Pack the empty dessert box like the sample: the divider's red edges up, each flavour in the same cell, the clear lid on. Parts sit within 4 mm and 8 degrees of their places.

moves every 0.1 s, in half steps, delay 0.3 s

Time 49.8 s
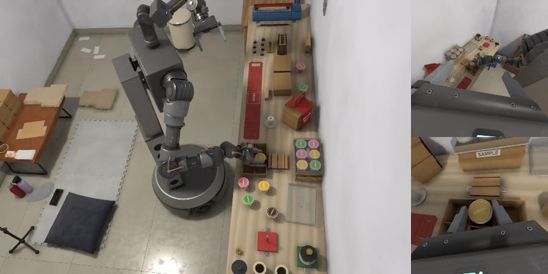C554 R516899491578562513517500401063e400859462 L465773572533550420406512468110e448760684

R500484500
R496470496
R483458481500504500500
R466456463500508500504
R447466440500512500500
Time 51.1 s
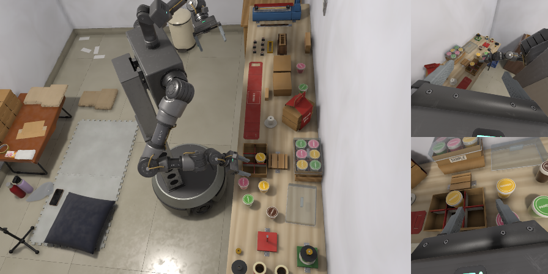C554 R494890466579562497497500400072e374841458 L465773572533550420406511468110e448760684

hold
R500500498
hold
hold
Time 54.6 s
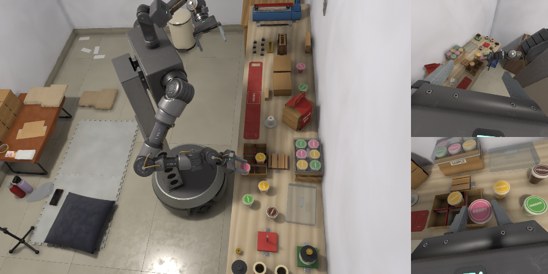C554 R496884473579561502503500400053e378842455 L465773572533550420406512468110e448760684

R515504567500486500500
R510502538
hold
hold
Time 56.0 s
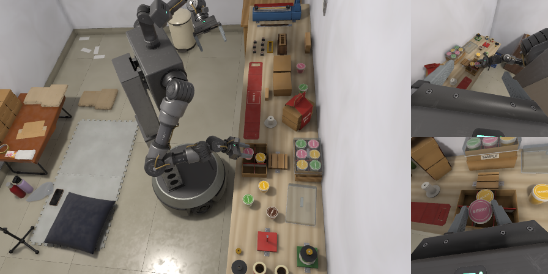C554 R500888492578562513516500401053e384852464 L465773572533550420406512468110e448760684

R498530500
R498520500
R500510500
hold
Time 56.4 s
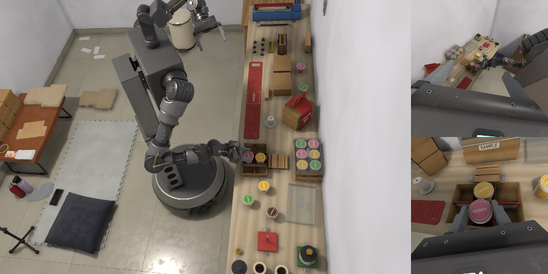C554 R500897492578561513515501401053e383855470 L465773572533550420406511468110e448760684

hold
R500500500500500500510
hold
hold
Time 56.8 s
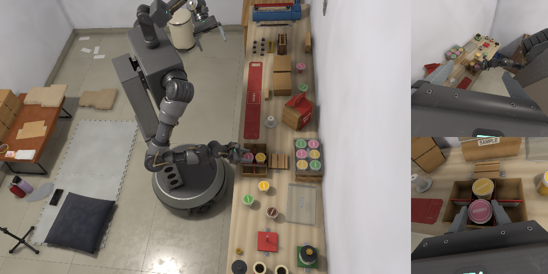C554 R500899492578561512515501401053e383856470 L465773572533550420406512468110e448760684

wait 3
R500486500
R498470494
R495458472500502500500
R490456444500506500503
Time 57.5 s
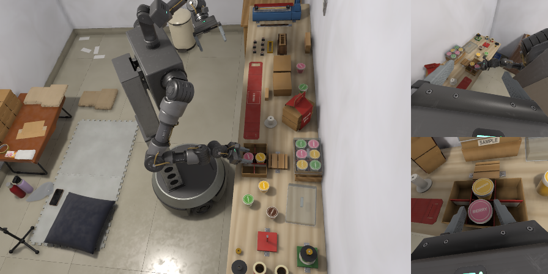C554 R500898492578561512515501401063e383856470 L465773572533550420406512468110e448760684

R486466414500510500500
R481480391498512500505
R479494379498514500500
R479502381500516500500
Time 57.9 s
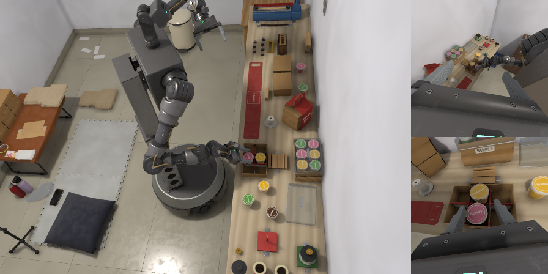C554 R499891486578561510513501401063e382848460 L465773572533550420406511468110e448760684

R479506381500516500500e481466481
R481506381500516500503e484488501
R479506379498516500500e489504514
R479506383500516500500e494508512
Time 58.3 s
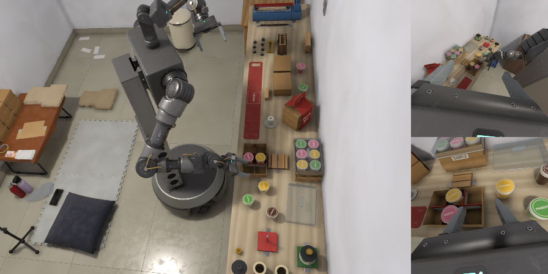C554 R496890462579562503503500400068e378838452 L465773572533550420406512468110e448760684

R482506401500512500500
R487504424500508500500e504502498
R492502456e504504502
hold
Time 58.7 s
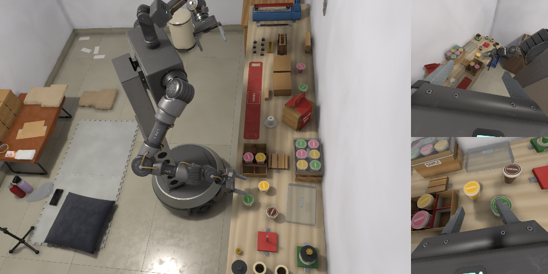C554 R492891442579562496494500400071e376838454 L465773572533550420406512468110e448760684

R500498498498502500500
hold
hold
hold
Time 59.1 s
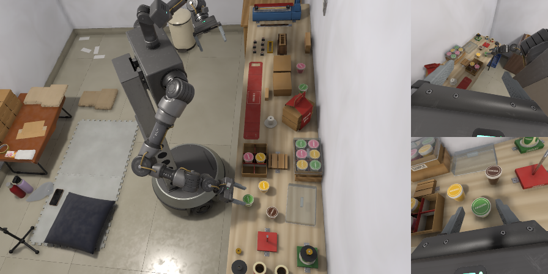C554 R491891432579562493491500400071e377838453 L465773572533550420406512468110e448760684

hold
R508512500500500500496
R518524499
R524532499
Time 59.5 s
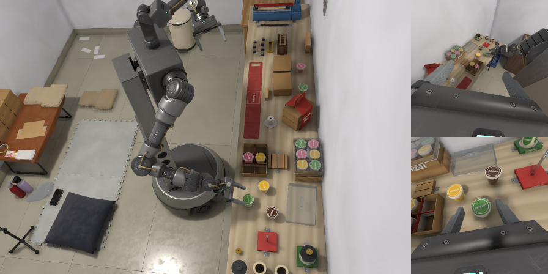C554 R491891432578562492490500400071e376838454 L465773572533550420406512468110e448760684

R524532497500502500496
R518528497
R514520499500500500496
R506510500500500500500
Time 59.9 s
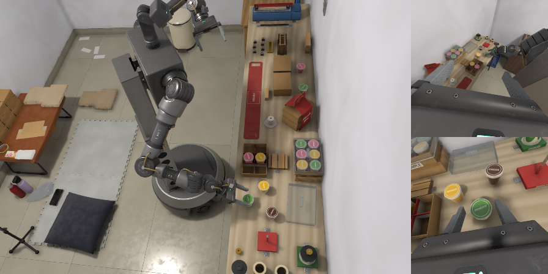C554 R495896431578561492490500401063e381842454 L465773572533550420406512468110e448760684

hold
hold
R500500500500500500496
hold
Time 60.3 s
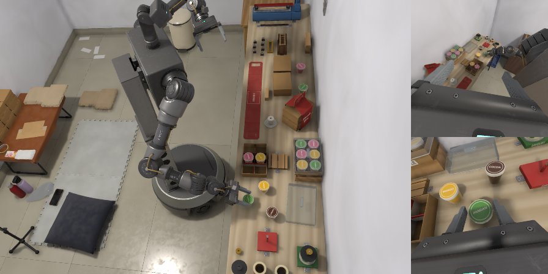C554 R496899431578562492490500401059e383844454 L465773572533550420406512468110e448760684

R500500500500500500496
hold
hold
hold
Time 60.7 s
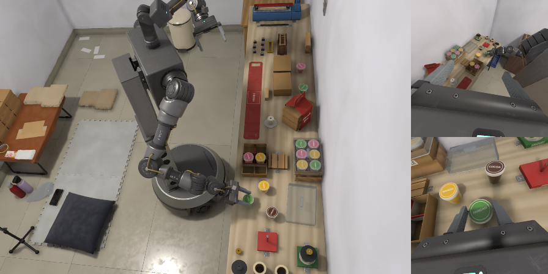C554 R496899431578562492490500401054e383844454 L465773572533550420406512468110e448760684

R500486504500498500496
R501472514500494500500
R499464536500484500500
R498466560500472500500
R497470576500462500500
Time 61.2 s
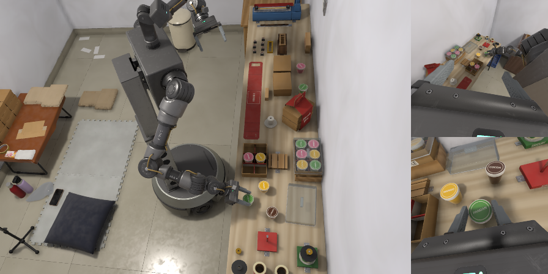C554 R497897432579562493491500400053e382843453 L465773572533550420406511468110e448760684

R497476580500458500500e503474474
R499480578502458500500e509484480
R503482574502458500500e517498487
R507482570500458500500e527496481
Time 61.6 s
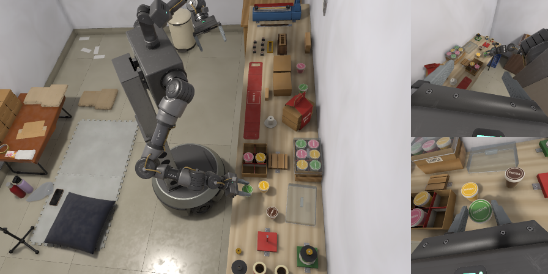C554 R496891445578562510513499401053e381837449 L465773572533550420406512468110e448760684

R511482568500456500500e537490468
R519480563500458500500e548482456
R527478561500458500500
R536478555500458500500
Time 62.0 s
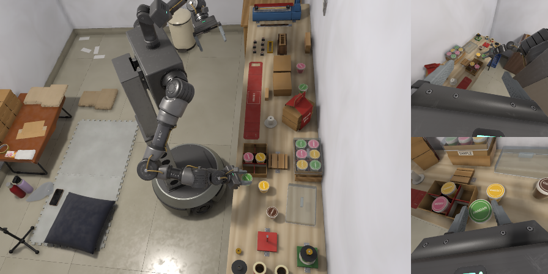C554 R497888459572562531540500408053e386836445 L465773572533550420406512468110e448760684

R544478548500458500500
R554480542500458500500
R558486538500460500500
R551502528500468500500
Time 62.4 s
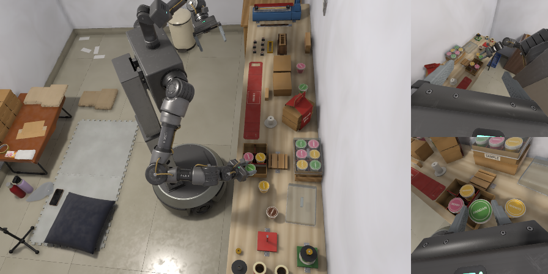C554 R502884469562562548562500421053e395833438 L465773572533550420406512468110e448760684

R537518521500478500500
R520516511500488500500
hold
hold
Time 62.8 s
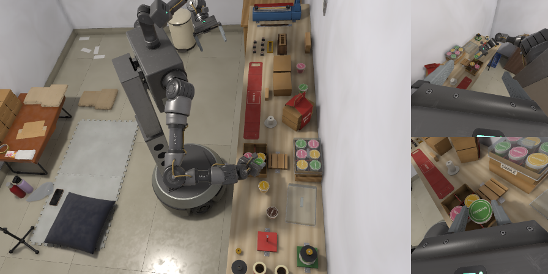C554 R513884476547562563580500440053e419829430 L466773572533550420406511468110e448760684

hold
R500500500
hold
hold
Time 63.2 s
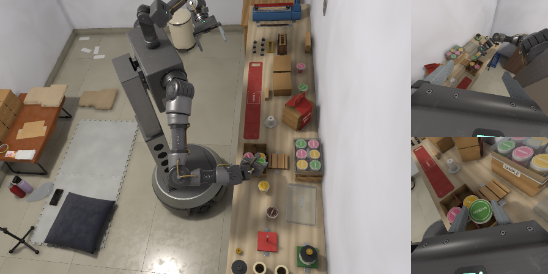C554 R514885477546562564581500441053e421829429 L465773572533550420406512468110e448760684

hold
hold
R498510500
R498524502
R500540502500498500500
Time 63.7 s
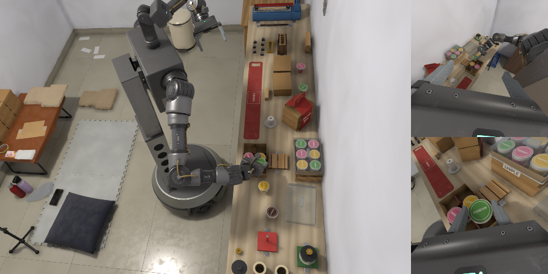C554 R514885477546562564581500441053e421829429 L465773572533550420406512468110e448760684

R500548500
R500546500
R500540500
R500530500
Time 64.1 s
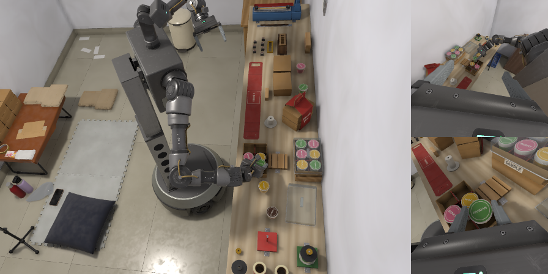C554 R514890477546562564581500442053e422830430 L465773572533550420406512468110e448760684

R498520500
R498510500
hold
hold
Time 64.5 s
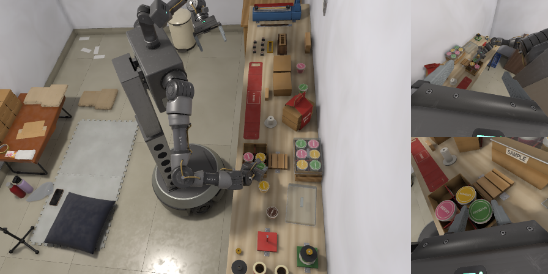C554 R514898477546562564582500442053e424834432 L465773572533550420406512468110e448760684

R500502500500500500510
hold
hold
hold
hold
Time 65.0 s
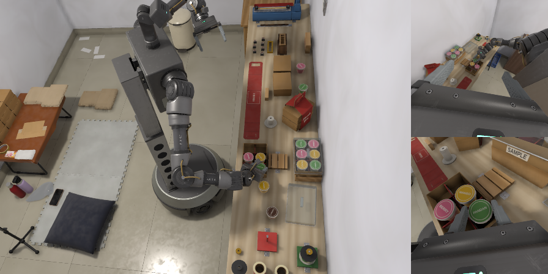C554 R514899477546562564582500442061e424834432 L465773572533550420406512468110e448760684

hold
R498486500
R496474498500502500503
R479468485500510500500e460494500
R463470472500520500504
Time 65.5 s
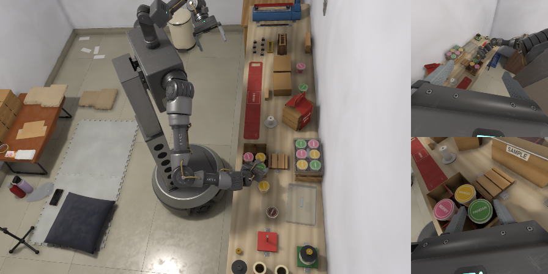C554 R514898477546562564581500442063e424834432 L465773572533550420406512468110e448760684

R448480456500528500500
R450486448500534500500
R467494437500536500500
R491496430500536500504
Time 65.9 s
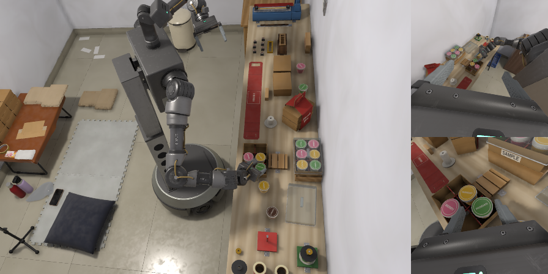C554 R508892472552562559575500433067e412832433 L465773572533550420406511468110e448760684

R517498425500536500500
R531500425500536500500
R539498432500532500500
R534498447500524500500e514516505
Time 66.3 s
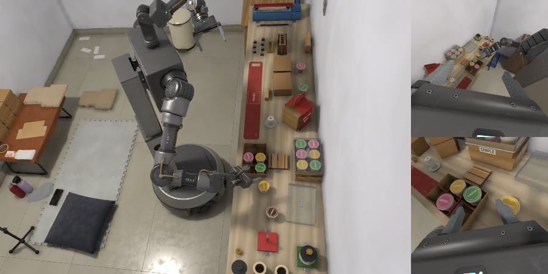C554 R505891459565562544556500417071e400833436 L465773572533550420406512468110e448760684

R523498469500514500500
hold
hold
hold
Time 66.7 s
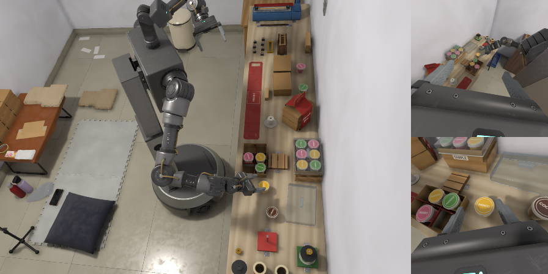C554 R511891449571562533542500409071e402835437 L465773572533550420406512468110e448760684

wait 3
R508510504500500500496
R516522505500500498500
R520530507
R520532507
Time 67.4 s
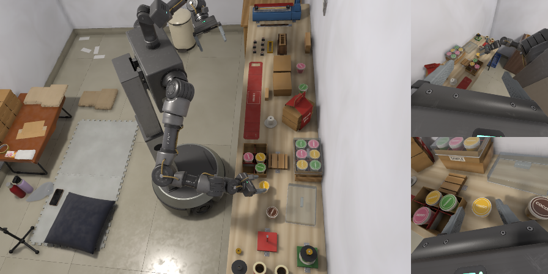C554 R512891448572562532541500409071e403836437 L465773572533550420406512468110e448760684

R518528507500500500496
R514522505
R506512504498500500496
hold
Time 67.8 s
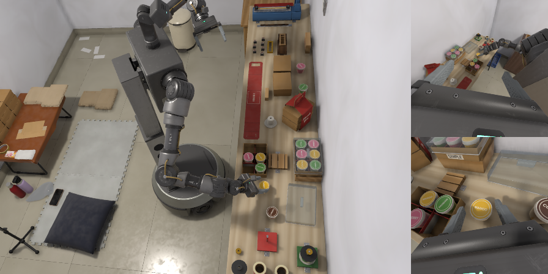C554 R516897449572561533541500409063e407840439 L465773572533550420406512468110e448760684

hold
R500498500500500500496
hold
R500500500500500500496
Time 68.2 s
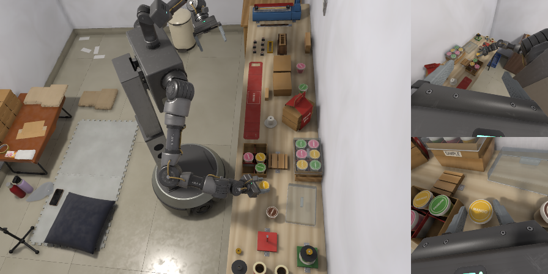C554 R517899450572561532541499409059e408840439 L465773572533550420406512468110e448760684

hold
hold
R498500500500500500496
hold
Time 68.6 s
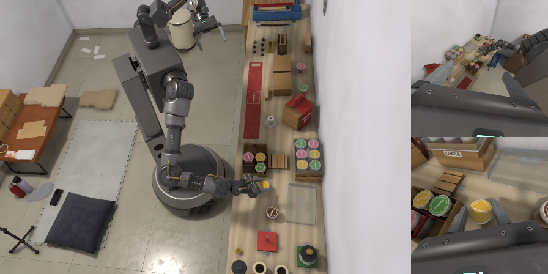C554 R517899450572561532541499409053e408840439 L465773572533550420406512468110e448760684

hold
R500500500
hold
R500492500
R498478502
R489460512500496500500
R473448529500490500500
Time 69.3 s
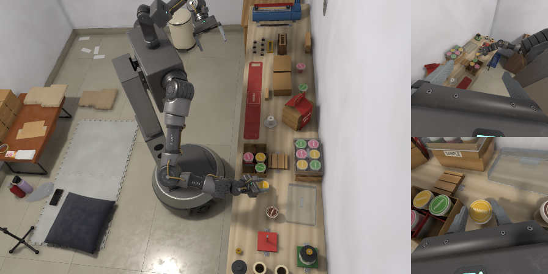C554 R517899450572561532541499409053e408840439 L465773572533550420406512468110e448760684

R456442552500484500500e462474494
R445444574502478500500
R440450591502474500500
R444460598502474500500
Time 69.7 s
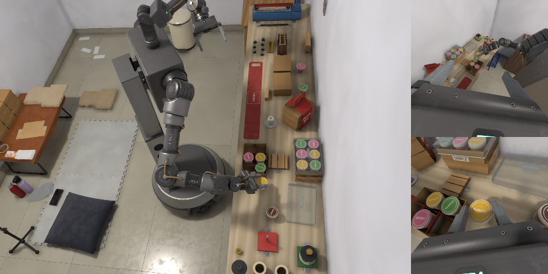C554 R512890455570562536546499411053e403836437 L465773572533550420406511468110e448760684

R452480592500478500500
R465504572500484500500
R480518543500490500500
R491514518
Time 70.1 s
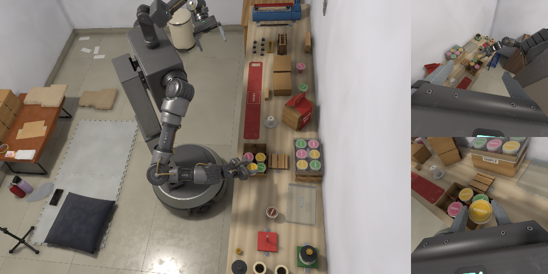C554 R502883471564562546558500419053e397832437 L465773572533550420406512468110e448760684

hold
hold
hold
hold
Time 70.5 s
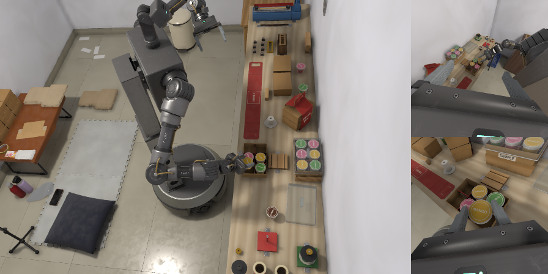C554 R498885478561562549563500422053e395834439 L465773572533550420406512468110e448760684

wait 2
R500512500
R500524500502500498500
R502538500
R502546500
R500546500
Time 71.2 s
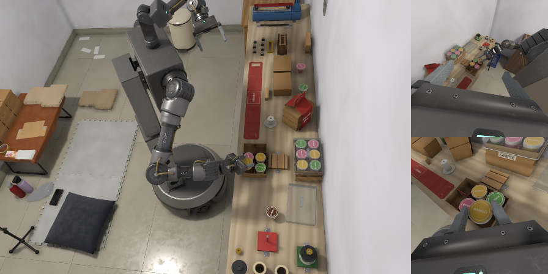C554 R499887478561561550563500422053e395835439 L465773572533550420406512468110e448760684

R500540500
R498530500
R500520502
R500510502
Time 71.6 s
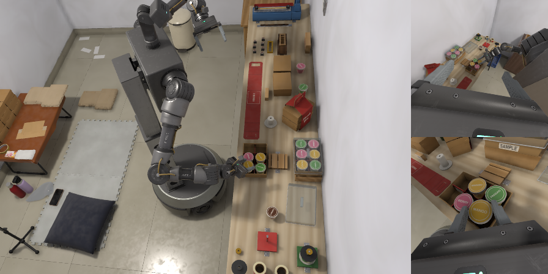C554 R499896478562561550563500422053e396839442 L465773572533550420406512468110e448760684

hold
hold
R498500498500500500510
hold
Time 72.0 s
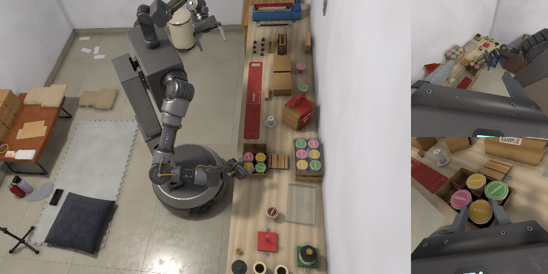C554 R499898479562561550563500422053e396840443 L465773572533550420406512468110e448760684

hold
R500500500
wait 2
R502486500
R506472496e502494494
R519460477500508500500
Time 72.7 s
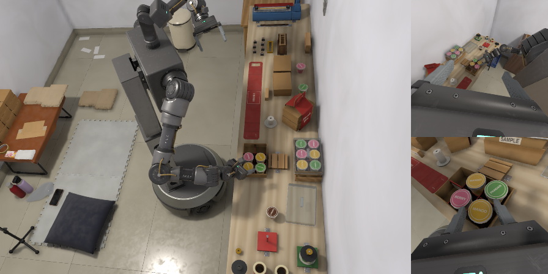C554 R499898478562561550563500422063e396840443 L465773572533550420406512468110e448760684

R534454459500516500500
R549452436500524500500
R561450423500530500500
R568450413500534500500
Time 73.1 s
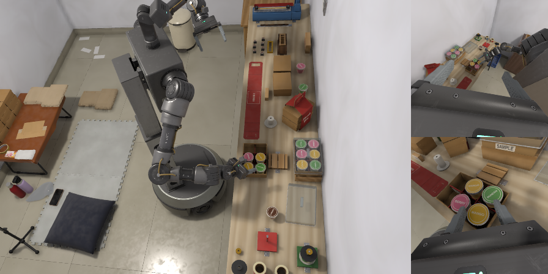C554 R502892474564561547559500419063e397838441 L465773572533550420406512468110e448760684

R567454415500534500500
R555462428498526500500
R542470446498518500500
R523482471500510500500
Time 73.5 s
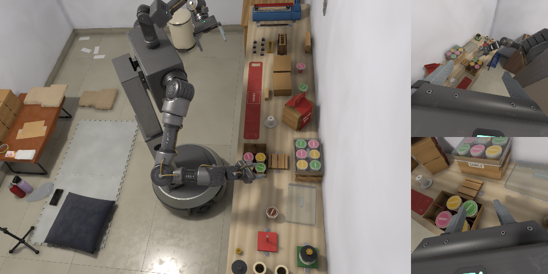C554 R515882459572561533541500409063e403836437 L465773572533550420406512468110e448760684

hold
R500500498
hold
hold
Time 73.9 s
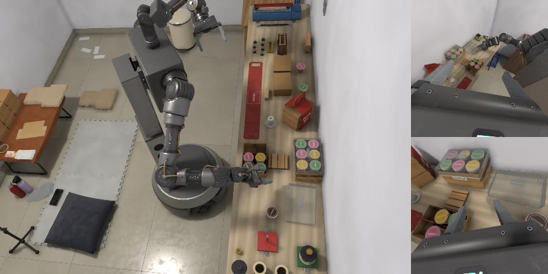C554 R520878452575561526533500406063e407834435 L465773572533550420406512468110e448760684

B500500497
B500500488
B500500474
R498500498 B500500460
L500500496 B500500448
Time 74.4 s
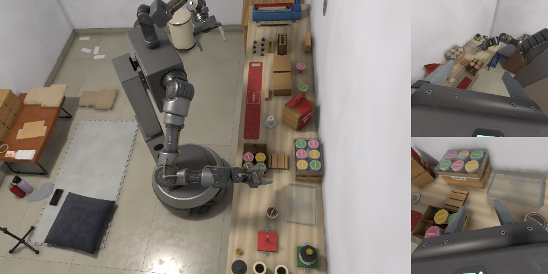C554 R519878450575561525532500405063e405834435 L465773571532550419405511470110e449760684

R496500496500502500500 B500500439
B500500431
L498500498 B500500426
B500500424
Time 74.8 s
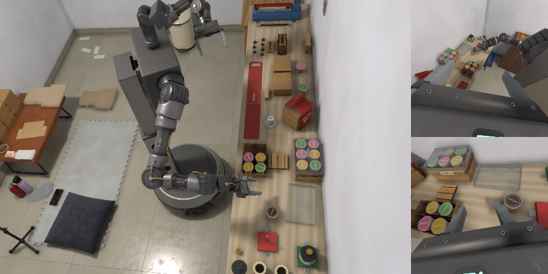C554 R501878431578561514518500402063e386834433 L465773559520550416402511483110e466760673

B500500424
B500500427
B500500432
B500500440
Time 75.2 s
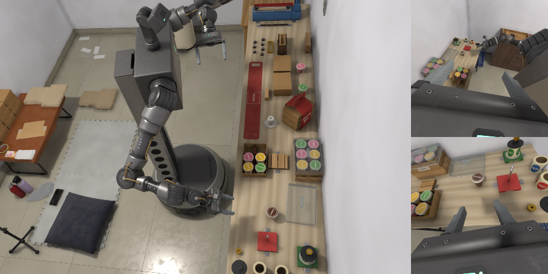C554 R468878408579561496495500400063e356834436 L462773540501550413401511506110e488760651

B500500449
B500500462
R502500502 L502500504 B500500475
R504500502 B500500488
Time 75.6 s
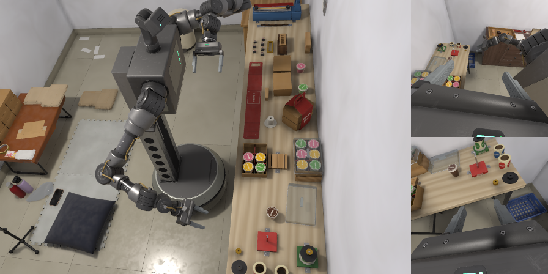C554 R438878396577561482477500403063e333834443 L456773526485550415404512524110e502760631

hold
R504498502
R502498502500498500500
hold
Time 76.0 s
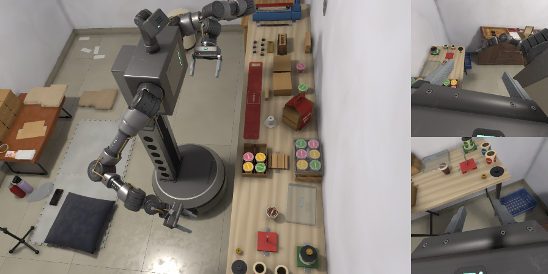C554 R430878393576561478472500404063e328834445 L454773523481550415405512528110e505760625

hold
hold
R500500500
hold
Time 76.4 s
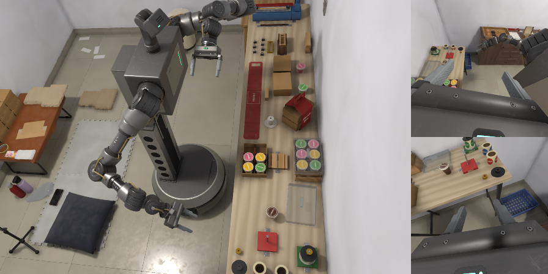C554 R431878393576561479473500404063e328834445 L454773523481550415405512528110e505760626

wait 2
L517514515500494500500
L535528533502486502497
L560546556502478504500
L575556569502474504494
L581564577502470504500
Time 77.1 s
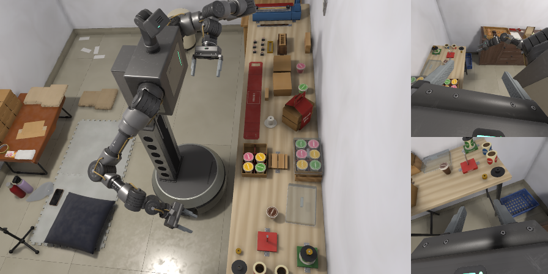C554 R431878393576561479473500404063e328834445 L457776526484550415404511524110e505762629

L581566577504470506500
L581566575504470506500
L581566573504470504496
L583564575504470504500
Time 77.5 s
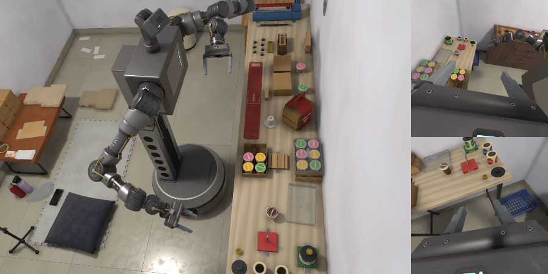C554 R431878394576561479473500404063e328834445 L472787540499551414400508506104e504772647

L583566577504470504500
L583566577502468506500
L581566577502468504495
L581566577504468504500
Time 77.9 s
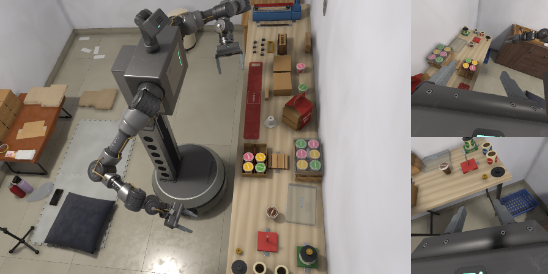C554 R431878393576561479473500404063e328834445 L488800555514553417401504486100e499784666

L581564577504470504500
L583566577504470506500e445534570
L581566579504470504496e446532558
L581566579504468504500e450530550
